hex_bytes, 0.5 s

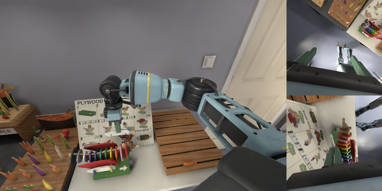R -113 404 357, 2 100 -9, 15 -10 -98, 5. L -400 139 11, 0 100 0, 88 0 48, 110. Base. Head -28 32. Camera 599, 0 53 85, 100 0 0

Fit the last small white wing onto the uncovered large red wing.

5037CC85C7D57F5802FFF800800800800800800000800800800800800
